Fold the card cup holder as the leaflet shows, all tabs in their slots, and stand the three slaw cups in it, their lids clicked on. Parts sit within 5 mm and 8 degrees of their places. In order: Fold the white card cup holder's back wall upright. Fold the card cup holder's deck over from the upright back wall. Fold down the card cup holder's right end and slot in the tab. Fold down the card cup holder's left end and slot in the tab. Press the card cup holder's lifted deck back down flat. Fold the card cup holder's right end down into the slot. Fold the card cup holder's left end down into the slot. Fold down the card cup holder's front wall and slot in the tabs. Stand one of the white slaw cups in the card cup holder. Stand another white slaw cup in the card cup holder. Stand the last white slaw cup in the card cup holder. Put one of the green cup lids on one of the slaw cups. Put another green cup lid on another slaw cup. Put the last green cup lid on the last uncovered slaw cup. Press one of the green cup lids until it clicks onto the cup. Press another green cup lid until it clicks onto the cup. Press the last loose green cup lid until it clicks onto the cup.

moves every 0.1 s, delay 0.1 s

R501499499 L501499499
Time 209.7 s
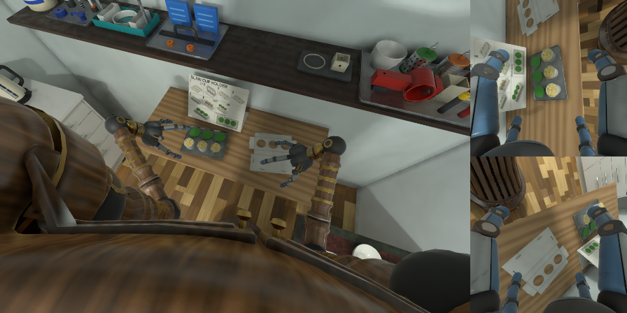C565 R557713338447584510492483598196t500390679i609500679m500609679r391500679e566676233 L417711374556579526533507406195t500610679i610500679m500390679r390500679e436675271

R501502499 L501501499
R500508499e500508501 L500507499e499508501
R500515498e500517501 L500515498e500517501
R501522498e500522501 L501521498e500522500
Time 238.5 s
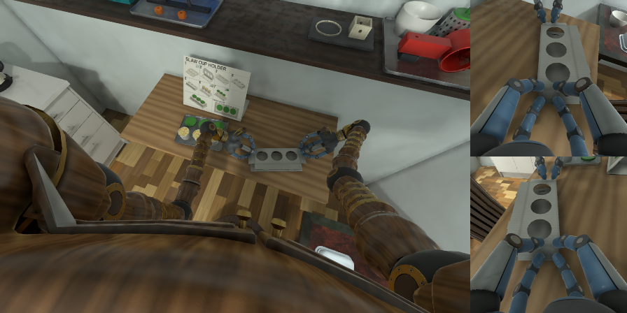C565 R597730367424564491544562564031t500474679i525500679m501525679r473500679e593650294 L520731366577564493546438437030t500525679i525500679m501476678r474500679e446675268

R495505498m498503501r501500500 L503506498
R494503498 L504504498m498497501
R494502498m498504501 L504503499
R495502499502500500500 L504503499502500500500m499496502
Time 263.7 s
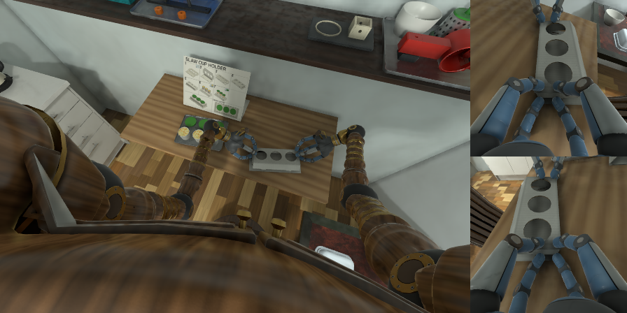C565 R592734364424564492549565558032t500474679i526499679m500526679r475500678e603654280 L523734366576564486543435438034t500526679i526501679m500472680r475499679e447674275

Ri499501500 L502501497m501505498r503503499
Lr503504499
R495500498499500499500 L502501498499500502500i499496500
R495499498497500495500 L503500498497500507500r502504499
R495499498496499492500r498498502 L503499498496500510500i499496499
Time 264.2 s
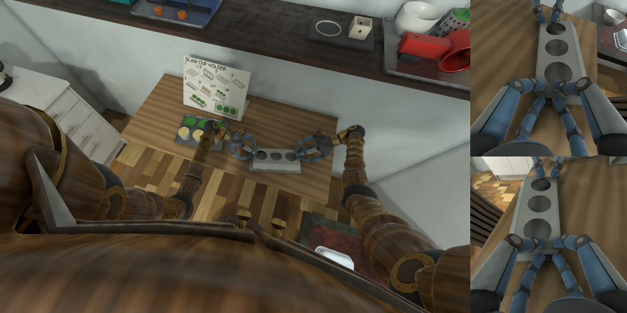C565 R592734364425566492550564558033t500474679i526500679m500526679r474500679e602655279 L523734366575565486545435438030t500526679i526501679m500476678r475500679e447674276

R495499498496499492500i499501500 L503499497496501509500m501501499
R496500497497500494500 L502500497497501507500m500498500
R496501495498500497500m500499500r500498500 L501502495i499496500
R497502494i500502501 L501503493500500501500m499497501r501502499
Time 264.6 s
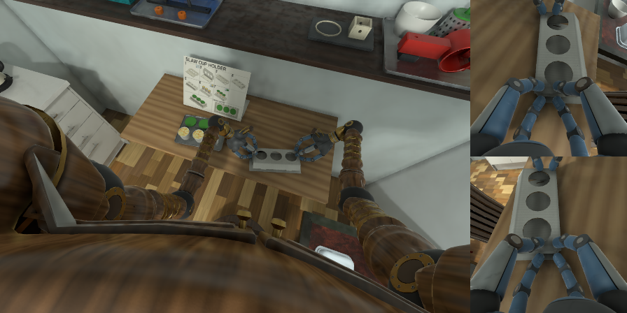C565 R592733364432573489557561555033t500474679i526499678m501527680r472500680e601657277 L524733366567572483551438440030t500526679i526501678m501477678r475501678e448674278

R497503493501499501500i500503501r501499499 L500503493501500499500i499495500
R497504493503499502500m499500499 L500504494502500498500r500501500
R497504494503500503500i500504501m499499499r502500499 L500505494502500497500
R497505494502500504500r501500499 L500505494502500495500
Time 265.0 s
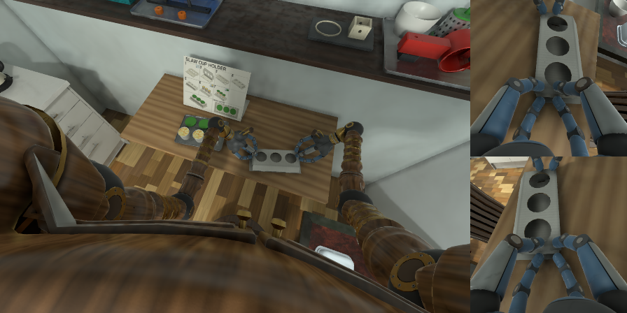C565 R592733362431572491555560558033t500474679i526499679m500526679r473499680e600659275 L523734365569571485550439438032t500526679i526500679m500475678r476501678e447675274

R498506495502500507500r501500499 L500506495502500493500i498495500
R497506496501499507500 L500506496501500493500r498501502
R497504497500499504500i498503499 L501505497r497500502
Ri497504499m501500500 Li496496499r496500502
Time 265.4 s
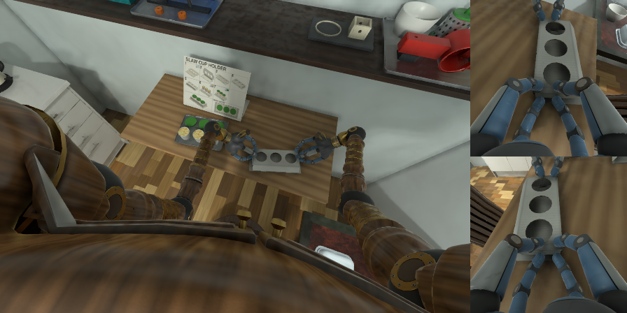C565 R592734362424565494549563560032t500474679i528499680m499525678r475500678e602657276 L523734364575565488544437436032t500526679i528500680m500475678r477501677e447675272

Li495496499r495500502
Ri496504499m501501501 Lr495500502
R496503497r499500501 Lr496500502
R496503496i495504498 L502504495i495496498r497501502
R496503495 L501504493
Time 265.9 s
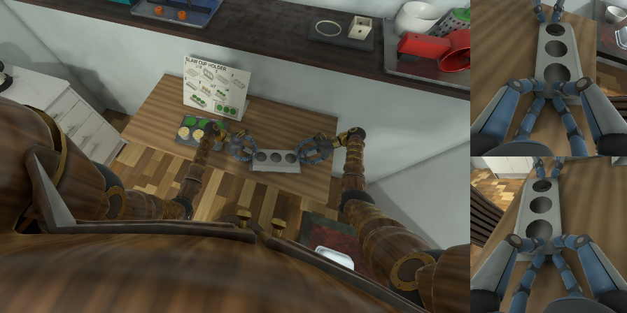C565 R592734361424565494549563560032t500474679i528499680m499525679r474500679e602657276 L523734364575565488544437436032t500526679i527500679m500475679r474500679e447675272

R496503494500500501500 L501504493499501499500
R496503494501500502500i495504498 L501504493500501498500
R497503495501499503500i494504498m501501501 L501504494501501497500i494497498
R497504496501499504500 L501504496501500496500
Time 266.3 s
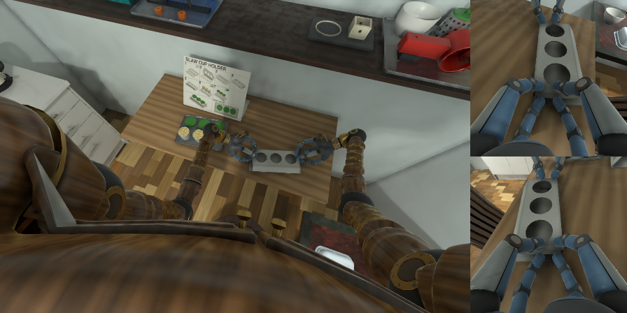C565 R592734360423563495548563561033t500474679i528500680m500526679r474500679e602658275 L523734363577563488542436435032t500526679i528499679m500474679r473500679e447675270

R497504497501499505500i493503497 L501504497501500495500i493497498r499501501
R497503497501499504500 L501504497501500496500i493498497
Ri492503496 L502503497500500498500i493498497
R496502497500500501500 Li492498497m501499501
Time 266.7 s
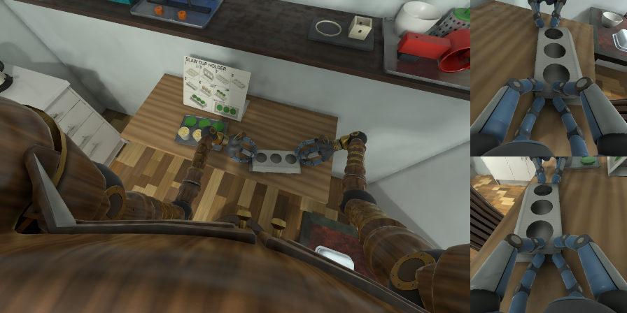C565 R592735360419559497544564563032t500474679i527501679m499526679r474500679e603657276 L523735362581558490538435434032t500526679i527499680m500475678r474501679e446675269

hold
Ri493503497m502501500 Lr499500501
Li493498496
Ri493502497m502500500 L503503497500500498500
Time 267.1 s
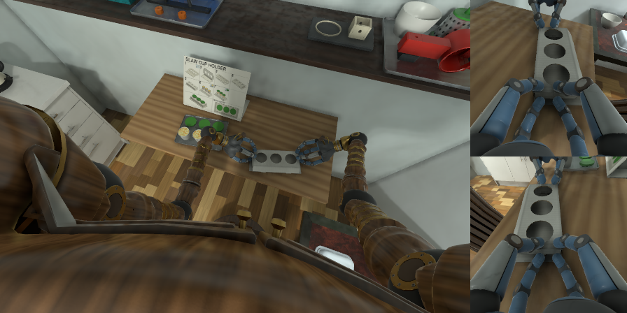C565 R592735360419558497544564563033t500474679i526501679m499526679r474500679e603657276 L523734362581558490538435434032t500526679i526499680m500474679r474500679e446675269

R496502498 Li493498496
L504503497499501498500i494498497
Rr501500500 L504503497499501497500
Rm503500501 L504503497
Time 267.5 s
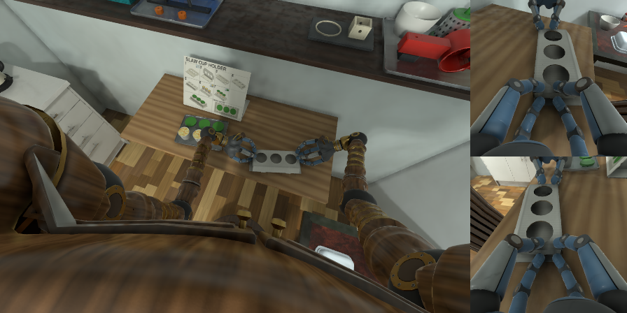C565 R592735360419558497544564563033t500474679i526500678m499526679r473500679e603657276 L523735362583555489535434434032t500526679i524500678m499474679r473500679e446675270

Ri493502498 Li496498499m502499501
Rr502499499 L504502497500500499500i497498499r500499500
hold
Ri494502498 Li498498499
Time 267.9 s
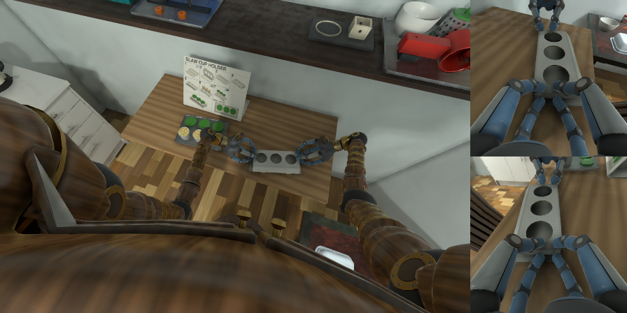C565 R592735360419558497544564563032t500474679i525500679m499526679r474500679e603657276 L523735362583555490535434434032t500526679i523500678m499474679r473500679e446675269

Rm504500500 Li498498500
R496503497500499500500 L504503497500500500500m503499501r501500500
R496504497503499499500m505500500 L504503497504501501500i499498500
R495504497506499498500 L503504497507501502500i500498500
R495505497507499498500i495503497 L503504497507500502500i500497500r501501499
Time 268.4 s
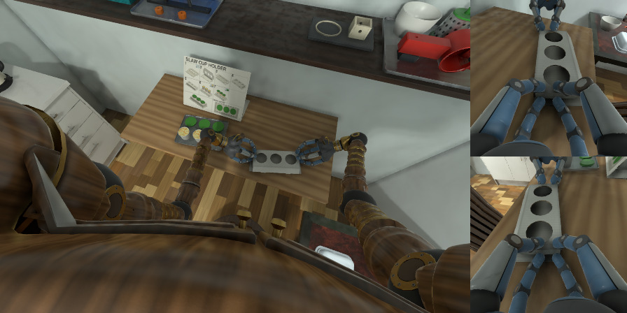C565 R592735360419559499544561566032t500474679i525500679m499526679r475500679e602659273 L523735362582556492536437431031t500526679i524501678m499475678r474499679e446675267

R496505498507500498500i495503498 L503504498507500502500i500497500m504498501r501501499
R496506498507500498500 L503505498507500503500m504497501
R496506498506499498500i495503498r499500500 L502505499507500503500i500496501
R496506499504499498500i495504498 L502505499504500502500
